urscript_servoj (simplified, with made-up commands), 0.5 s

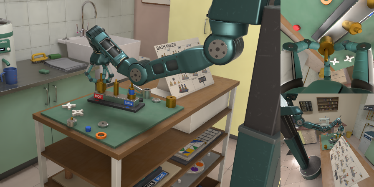R joints -11 58 65 -37 -102 -129, 657 43 104, 1 0 -100, -57 82 -1, 40, tips 0 -31 137, 24 14 134, -23 13 136. Torso joints 612. Base. Camera -416 900 568, 65 -68 -35, -71 -70 4
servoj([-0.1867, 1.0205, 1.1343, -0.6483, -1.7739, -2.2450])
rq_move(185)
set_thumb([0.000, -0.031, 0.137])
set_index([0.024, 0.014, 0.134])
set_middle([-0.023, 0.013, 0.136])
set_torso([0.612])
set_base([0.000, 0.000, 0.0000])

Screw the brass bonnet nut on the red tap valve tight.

servoj([-0.1845, 1.0215, 1.1329, -0.6449, -1.7725, -2.2439])
rq_move(212)
set_thumb([0.000, -0.014, 0.128])
set_index([0.006, 0.002, 0.123])
set_middle([-0.004, 0.000, 0.122])
set_base([0.000, 0.000, -0.0001])
